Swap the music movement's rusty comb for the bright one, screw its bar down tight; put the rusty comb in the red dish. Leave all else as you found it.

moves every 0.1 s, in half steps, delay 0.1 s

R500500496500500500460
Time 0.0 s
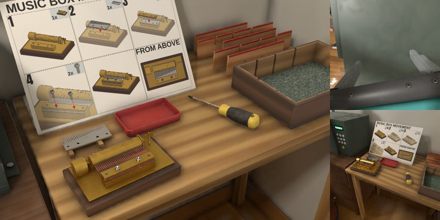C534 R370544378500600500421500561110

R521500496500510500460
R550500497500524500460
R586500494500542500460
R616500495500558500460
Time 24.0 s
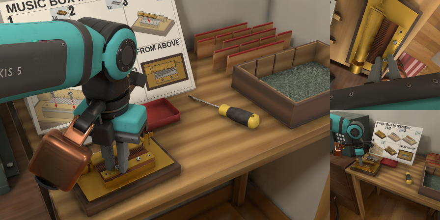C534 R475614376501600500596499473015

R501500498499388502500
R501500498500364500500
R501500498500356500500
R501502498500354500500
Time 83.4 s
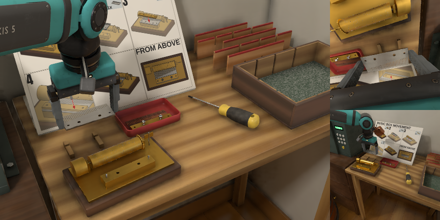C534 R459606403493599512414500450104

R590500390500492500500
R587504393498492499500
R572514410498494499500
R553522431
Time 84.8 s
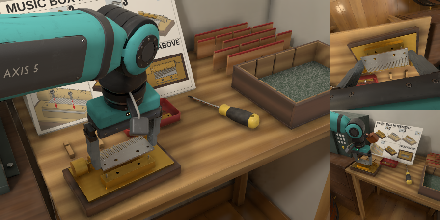C534 R478609380493599512417500445104

R501514498
R501514498
R502514497
R502514497
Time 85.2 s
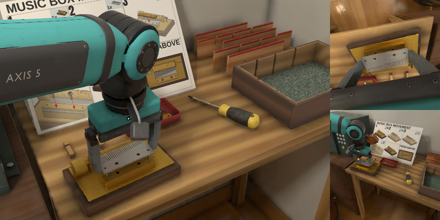C534 R478611380493599512417500445104

R502516497
R501516498
R501516498
R501514498
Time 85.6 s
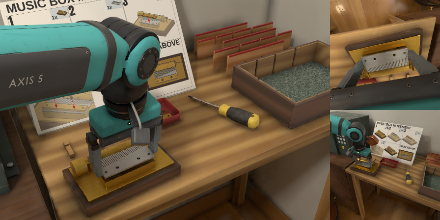C534 R478614380493599512417500445104

R501514498
R499512497
hold
hold
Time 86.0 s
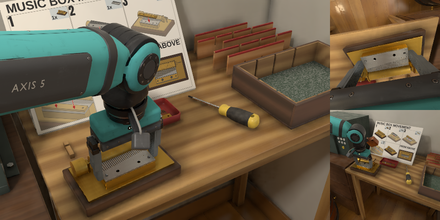C534 R478616380493599512417500445104

R501500498
hold
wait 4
R502500497500500500514
R502500497500500500504
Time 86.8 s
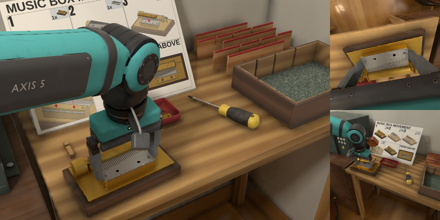C534 R478616380493599512417500445104

hold
hold
R501488498
R501462498
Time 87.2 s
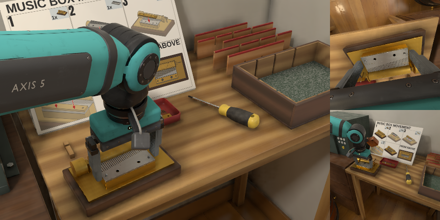C534 R478616380493599512417500445108

R504444514500502500500
R512446548
R519464584498504499500
R526484612496504500500
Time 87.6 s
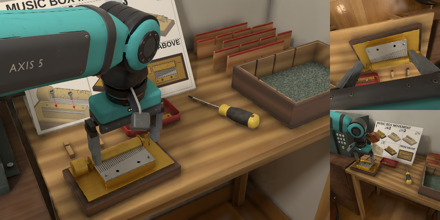C534 R479608384493599512416500446108

R525494621495506497500
R526500623495506497500
R526500623497506498500
R526502623497504498500
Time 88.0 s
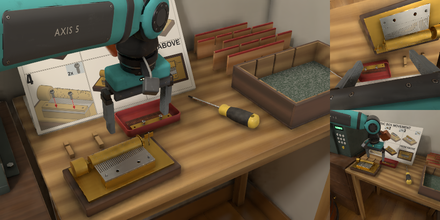C534 R483606404495599508414500448108

R526512616497504498500
R522534602498504496500
R515554578
R511564545501502498500
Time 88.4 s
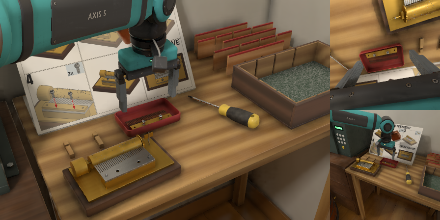C534 R487609423496600506413500450108

R506556517
R503536502
hold
hold
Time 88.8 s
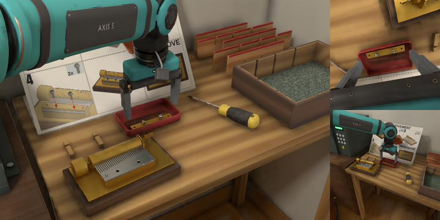C534 R488617427497600506413500451108

hold
hold
R499516497
R498532496
R498544496
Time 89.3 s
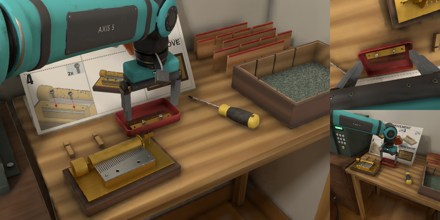C534 R488618427497600507413500451108

R499544497
R499532497
hold
hold
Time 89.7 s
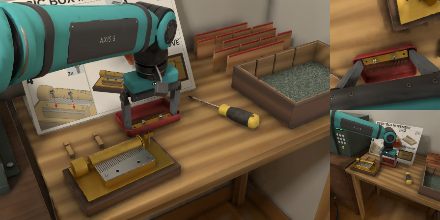C534 R488625427496600507413500451108

hold
hold
R502498497
hold
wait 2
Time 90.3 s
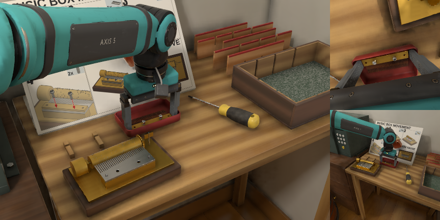C534 R488625427497600507413500451108

R501500498500500500483
hold
hold
hold
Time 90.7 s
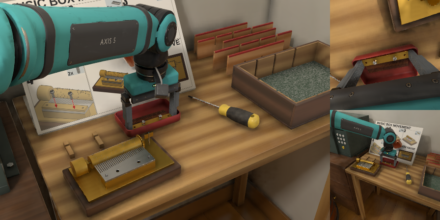C534 R488625427497600507413500451104

hold
R502494497
R502486497
R500478496
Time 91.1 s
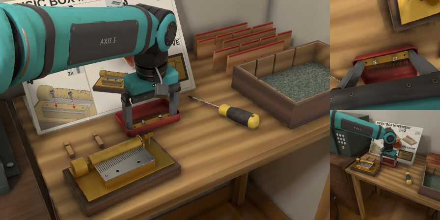C534 R488625427497600506413500451104

R499472497
R499462497
R501458498
R502466497
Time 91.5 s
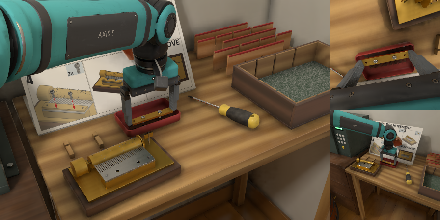C534 R488620427497600507413500451104

R502480497
hold
hold
hold
R500468496
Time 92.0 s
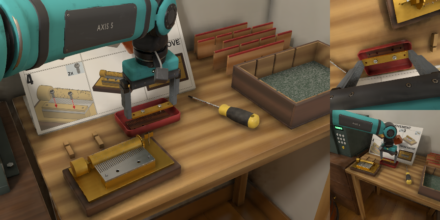C534 R488617427497600507413500451104

R500440488
R493428457500498500500
R487440419
R481464385500496500500
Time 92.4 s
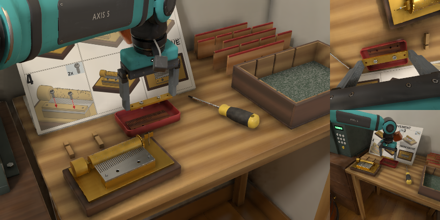C534 R487610425497600506413500451104

R478482370500496500500
R476496364500494500500
R476500364499494502500
R476500364
